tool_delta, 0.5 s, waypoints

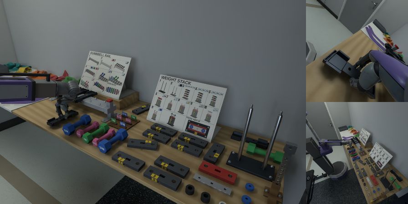R -536 595 1080, 0 100 0, -86 0 50, 28, tips 15 24 122, 24 67 123, 6 67 123, -8 28 65, -17 31 57. Base. Camera 630, 1 41 91, 100 -2 0

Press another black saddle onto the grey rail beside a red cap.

R491494410500500501486t503524492i499486497m499487496r500501498l500500500 B500500500
